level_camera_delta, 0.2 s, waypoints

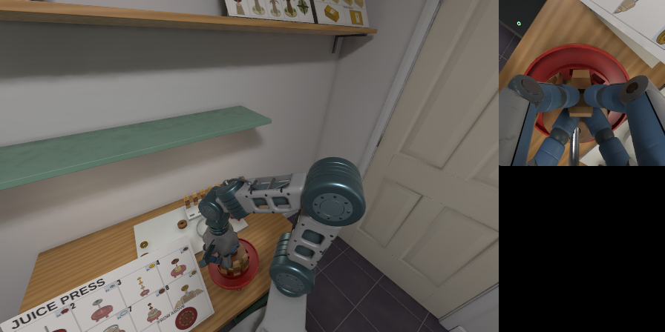R -92 609 342, -1 100 -1, -46 0 89, 14, tips 0 -17 156, 16 0 157, 0 16 157, -16 0 157. Base. Camera 781, 0 55 83, 100 0 0

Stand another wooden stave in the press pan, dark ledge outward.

R507505501501504499486t500511494i482500489m500482489r519500489 B500500500
